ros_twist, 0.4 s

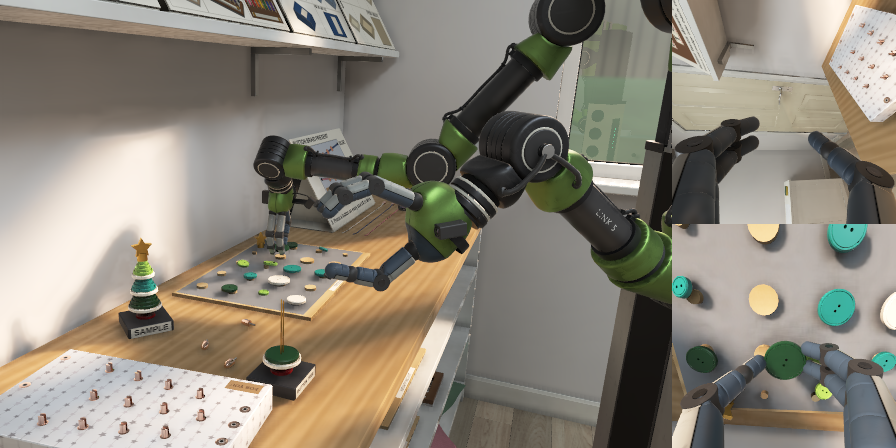R 633 -395 851, 1 0 -100, 18 98 0, 38, tips 0 -28 145, 12 27 146, -12 27 146. L 507 336 1093, 96 26 -13, -13 -3 -99, 53, tips 0 35 145, 12 -35 146, -12 -35 146. Base. Camera 512 907 1265, -1 -96 -26, -100 0 4

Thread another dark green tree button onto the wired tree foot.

right_twist: {linear: {x: -0.013, y: 0.213, z: 0.048}, angular: {x: 0.00, y: -0.01, z: 0.70}}
right_gripper: {position: 0.023}
right_thumb: {thumb_x: 0.000, thumb_y: 0.000, thumb_z: 0.000}
right_index: {index_x: 0.000, index_y: 0.000, index_z: 0.000}
right_middle: {middle_x: 0.000, middle_y: 0.000, middle_z: 0.000}
left_twist: {linear: {x: 0.000, y: 0.001, z: 0.000}, angular: {x: 0.00, y: 0.00, z: 0.00}}
left_gripper: {position: 0.053}
left_thumb: {thumb_x: 0.000, thumb_y: 0.000, thumb_z: 0.000}
left_index: {index_x: 0.000, index_y: 0.000, index_z: 0.000}
left_middle: {middle_x: 0.000, middle_y: 0.000, middle_z: 0.000}
cmd_vel: {linear: {x: 0.000, y: 0.000}, angular: {z: 0.000}}
